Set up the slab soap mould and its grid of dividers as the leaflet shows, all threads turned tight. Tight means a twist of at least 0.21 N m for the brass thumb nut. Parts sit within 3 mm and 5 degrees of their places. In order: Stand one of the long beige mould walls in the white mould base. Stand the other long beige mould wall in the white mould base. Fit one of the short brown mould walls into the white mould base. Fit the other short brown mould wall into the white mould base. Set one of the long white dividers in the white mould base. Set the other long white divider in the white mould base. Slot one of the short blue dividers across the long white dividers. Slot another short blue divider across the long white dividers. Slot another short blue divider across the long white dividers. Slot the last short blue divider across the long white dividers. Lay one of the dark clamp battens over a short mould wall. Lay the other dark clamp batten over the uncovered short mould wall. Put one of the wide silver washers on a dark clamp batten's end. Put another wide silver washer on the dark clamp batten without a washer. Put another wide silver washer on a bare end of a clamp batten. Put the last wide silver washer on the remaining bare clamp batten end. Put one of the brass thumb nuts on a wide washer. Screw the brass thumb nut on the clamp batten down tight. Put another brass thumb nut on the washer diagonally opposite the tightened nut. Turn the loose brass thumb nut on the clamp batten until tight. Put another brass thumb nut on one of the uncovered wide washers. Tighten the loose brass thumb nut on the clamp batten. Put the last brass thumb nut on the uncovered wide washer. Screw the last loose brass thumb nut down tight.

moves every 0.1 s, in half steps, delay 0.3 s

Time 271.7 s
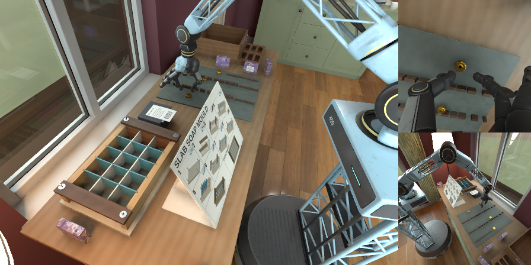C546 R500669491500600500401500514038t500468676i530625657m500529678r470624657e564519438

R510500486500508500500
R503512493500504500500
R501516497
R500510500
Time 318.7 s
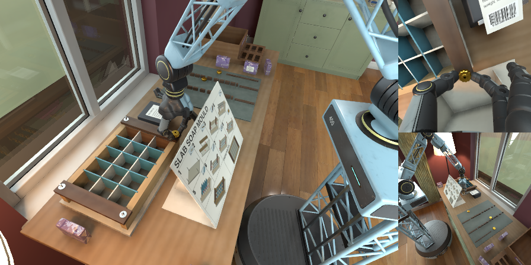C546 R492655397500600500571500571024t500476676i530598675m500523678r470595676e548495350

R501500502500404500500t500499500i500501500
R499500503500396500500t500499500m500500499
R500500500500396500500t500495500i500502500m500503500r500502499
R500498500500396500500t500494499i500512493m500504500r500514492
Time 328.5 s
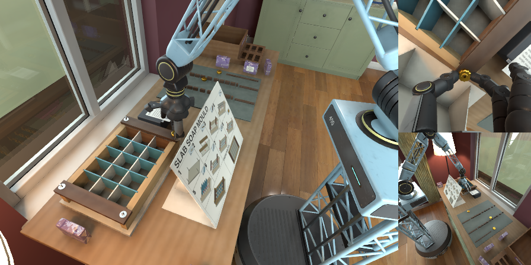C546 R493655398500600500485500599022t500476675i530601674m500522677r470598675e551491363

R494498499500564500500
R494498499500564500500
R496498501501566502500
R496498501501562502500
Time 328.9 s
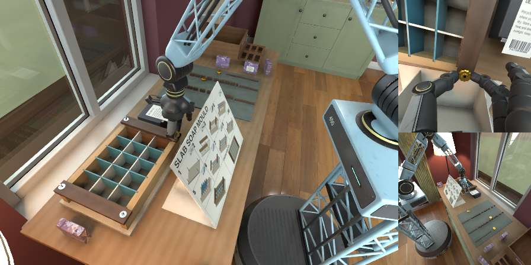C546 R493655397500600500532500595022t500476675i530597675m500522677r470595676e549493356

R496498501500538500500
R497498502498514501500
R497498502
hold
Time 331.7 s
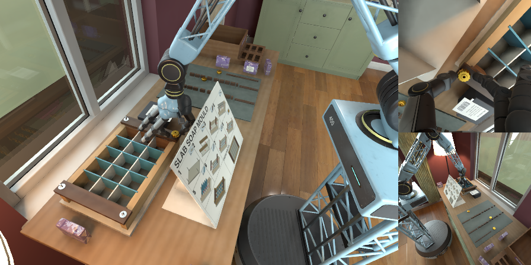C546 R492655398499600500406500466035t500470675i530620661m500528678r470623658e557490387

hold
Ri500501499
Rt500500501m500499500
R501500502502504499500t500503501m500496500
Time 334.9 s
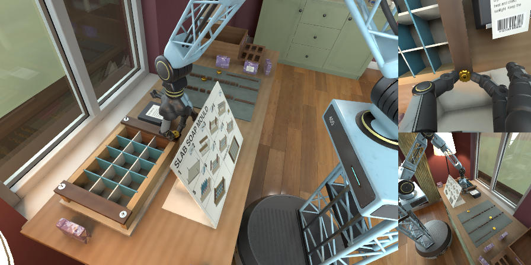C546 R492655397500600500567500574022t500477675i530599675m500522677r470595676e548495350

hold
R500498500500494500500t500521492m500469486
R500498500500484500500t500507498m500489497
R500498500498450501500t500499500m500500501
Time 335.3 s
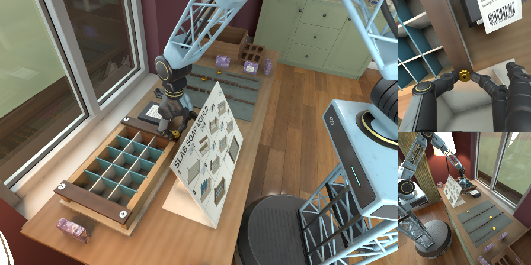C546 R492655398501600500572499569022t500477675i530599675m500522677r470595676e547496349

R500498500498416501500m500500499
R501498502500400500500m500500499
R501500502500396500500t500499499
R501500502500396500500t500498500m500501500
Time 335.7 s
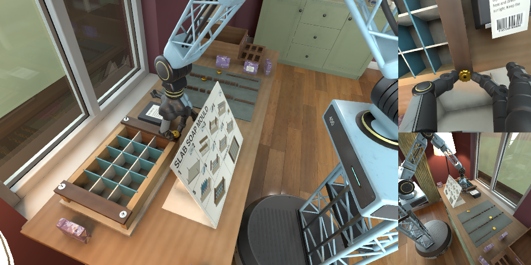C546 R492655397500600500545500589026t500475676i530599675m500524678r470595676e549494354

R501500502500396500500t500496500m500502500
R500500500500396500500m500503500
R500498500500396500500i500503498m500502500r500504498
R499498503500396500500i500514492r500515492
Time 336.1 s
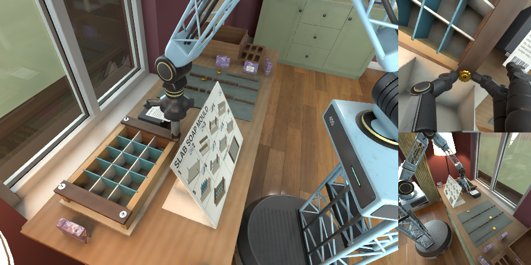C546 R492655398500600501471499596030t500472675i530599675m500525678r470595676e551491365

R499500503499396498500t500499500i500519487m500501500r500517491
R500500500499398498500i500517488r500516490
R500500500500398500500i500509492r500514490
R501500502500396500500i500508493r500512491
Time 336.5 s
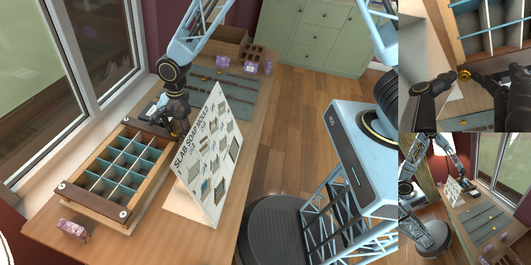C546 R492655398500600500413500549034t500470675i530612668m500527678r470607670e554490376

R501500502500396500500i500509492r500509493
R499500503500398500500i500509492
R500500500500404500500i500509492
R500500500500438500500i500505496r500501499
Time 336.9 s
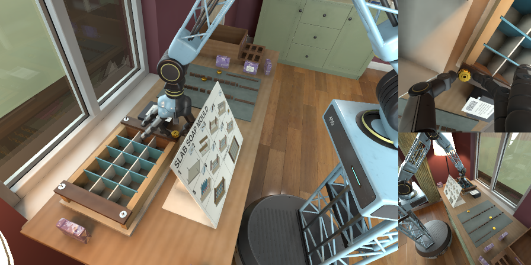C546 R492655398500600500403500475035t500470675i530617663m500528678r470623659e557490387

Ri500504496
Ri500502498
hold
Rt500501500m500499500
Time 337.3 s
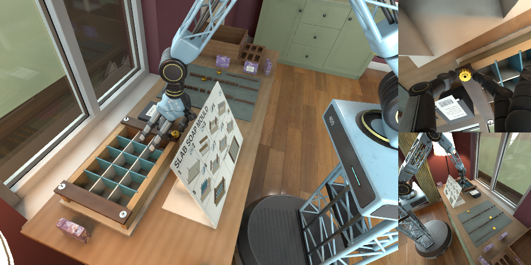C546 R492655398500600500425500434035t500470675i530624658m500528678r470624657e559490394

R500500500500504500500t500504500m500496500
R500500500500512500500
R500498500500548500500t500504500m500496500
R500498500500584500500t500504500m500496500
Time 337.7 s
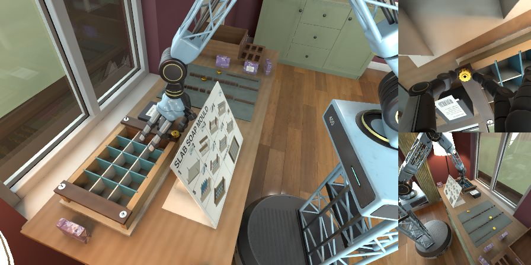C546 R492655398500600500424500435033t500471675i530625656m500527678r470625657e559490393

R501500497500590500500t500504500m500501500
R501500497500576500500t500503499i500499501m500494498
R502500499500566500500t500514495i500494505m500478491r500495504
R501500497500566500500t500524490i500493506m500464483r500493506
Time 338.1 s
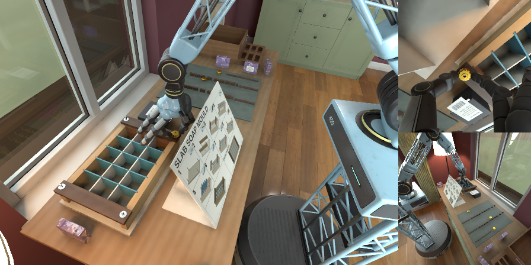C546 R492655398500600500402500478027t500474676i530625656m500524678r470625657e557490386

R501500497500566500500t500527488i500493506m500461480r500493506
R499500498500566500500t500527488i500492506m500461480r500492506
R499498498498564501500i500492506r500492506
R499498498498564501500i500492506r500492506
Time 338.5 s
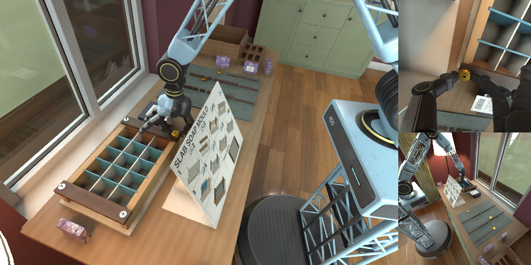C546 R492655398500600500404500527022t500476675i530619662m500521677r470619662e555489380

R499498498500566500500i500492505r500492505
R498498497500566500500i500492505m500462481r500492505
R498498497500566500500i500493504r500493504
R498498497500566500500i500493504r500492504
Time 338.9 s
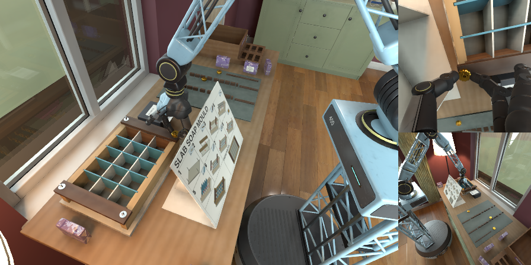C546 R493655398500600500427500568022t500476675i530609669m500521677r470609669e553490373

R498498497500566500500
R498498497500566500500i500495502r500495503
R499498498500566500500r500495502
R499498498500566500500i500497501
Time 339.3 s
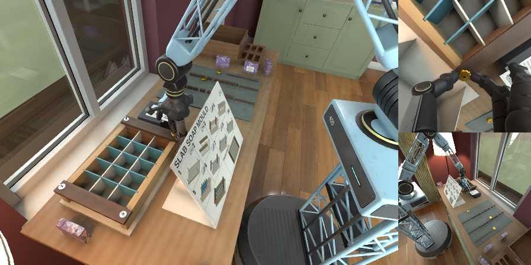C546 R493655398500600500467500594022t500476675i530601674m500521677r470600674e552491366

R499500498500566500500i500496501
R499500498500564500500
R499498498500548500500
R499500498500532500500
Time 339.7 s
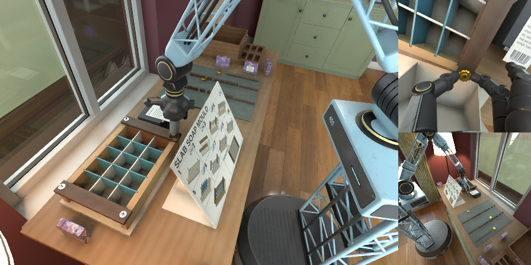C546 R493655398500600500514500599022t500476675i530596675m500522677r470595676e550492359

R500500500500524500500
R500500500500494500500
hold
hold
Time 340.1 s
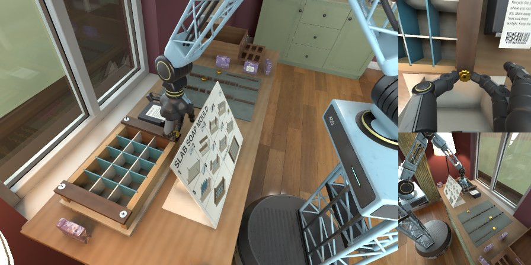C546 R492655398500600500540500592022t500476675i530594676m500522677r470595676e549493355

hold
hold
R500500500498508501500
R500500500498516501500
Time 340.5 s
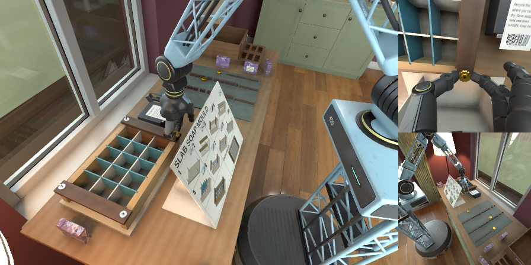C546 R492655398500600501533499594022t500477675i530594676m500522677r470595676e549493356

R500498500498520501500
R500500500499520498500
R500500500500500500500
hold
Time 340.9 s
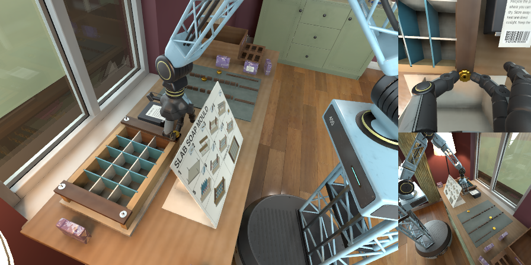C546 R492655398500600500541500591022t500476675i530594676m500522677r470595676e549493355

hold
hold
hold
R500498500t500524490m500464483
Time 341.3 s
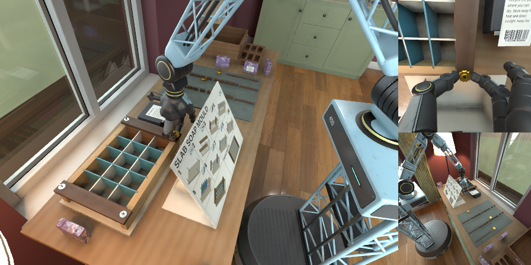C546 R492655398500600500540500592022t500476675i530594676m500522677r470595676e549493355

Rt500511496m500483494
R500496500t500499500m500499500
R500494500m500501500
R500486500
R501472502500500500500t500500499
R503454508500496500500t500498500i500504498m500501500r500504498
R508442519500492500500t500495500i500512495m500505500r500511494
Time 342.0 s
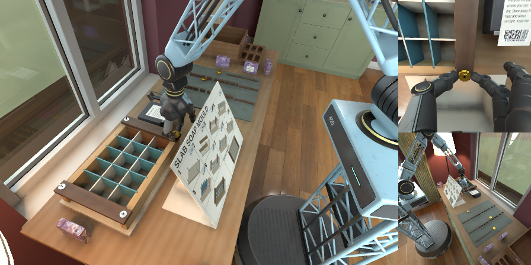C546 R492654398500600500540500591026t500474675i530594676m500524678r470595676e549493355

R518448548500486500500i500519490r500517491
R531464578500478500500t500496501i500516490m500504500r500516490
R537488598499474498500i500516489r500515490
R540504606499472498500i500512491r500512491
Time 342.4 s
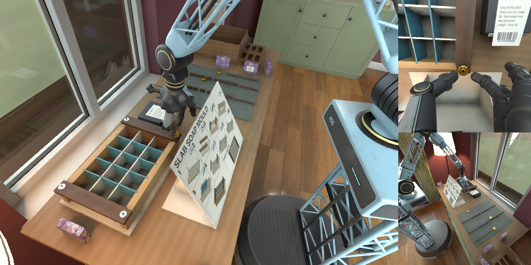C546 R493644400499600500537500593031t500472675i530602673m500526678r470601673e556486357

R539510608500470500500t500499500i500509493r500509493
R539512608500468500500t500499500i500505496r500506495
R541512607500468500500
R540514606500466500500
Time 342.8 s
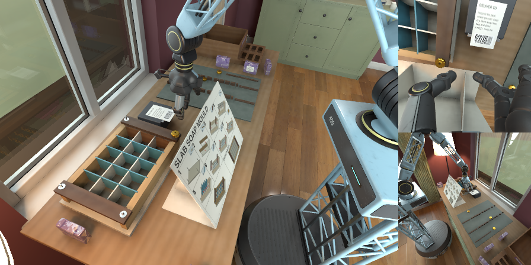C546 R501642421500600500518500598037t500469676i530621660m500529678r470620661e558485372

R540512606501464502500
R540512606503464501500
R541512603502464499500
R539512604500464500500
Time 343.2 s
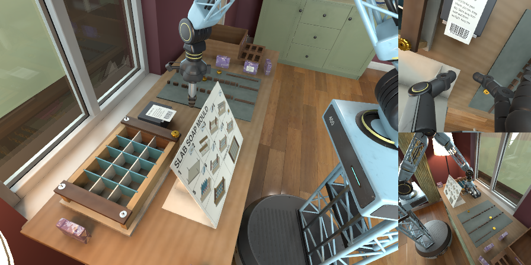C546 R508644440500600499497501600037t500469676i530625657m500529678r470624657e559487386

R539514604500462500500
R539512604501462502500
R539512601501462502500
R539512601500464500500
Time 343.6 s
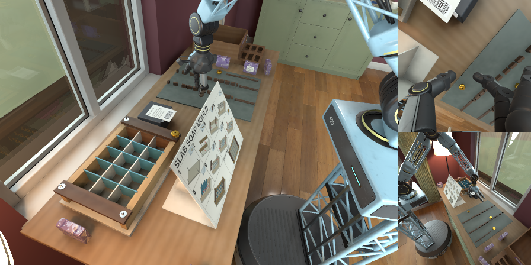C546 R517647465500600499467501594037t500468676i530624657m500529678r470624657e564492407

R539512604502464499500
R539512604503462501500
R541512603501462502500
R542512605500464500500
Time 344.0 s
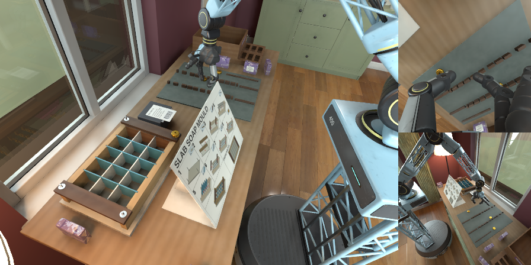C546 R524650484500600499445501583037t500468676i530624657m500529678r470624657e569496419

R540514606500464500500
R539512604501466502500
R542512605503468501500
R541512607503468501500
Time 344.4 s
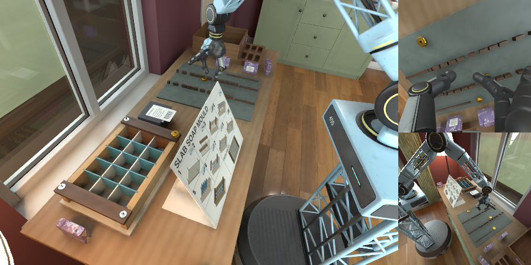C546 R533653509500600499422501563037t500468676i530624657m500529678r470624657e577505439

R537516605500470500500
R539520604500472500500
R535536592501476502500
R530550576503478501500
